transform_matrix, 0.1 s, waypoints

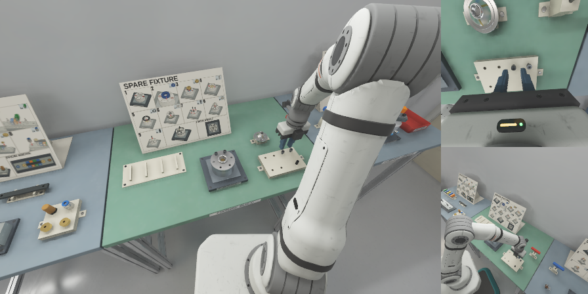R 497 -122 921, -1 0 -100, 29 -96 0, 26. Camera 1 150 1489, 65 0 -76, 0 -100 0
matrix: 0.957 0.289 -0.005 0.497 0.289 -0.957 -0.001 -0.122 -0.005 -0.001 -1.000 0.921; gripper: 0.026

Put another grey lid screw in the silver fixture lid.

matrix: 0.955 0.296 -0.007 0.495 0.296 -0.955 0.003 -0.120 -0.005 -0.005 -1.000 0.893
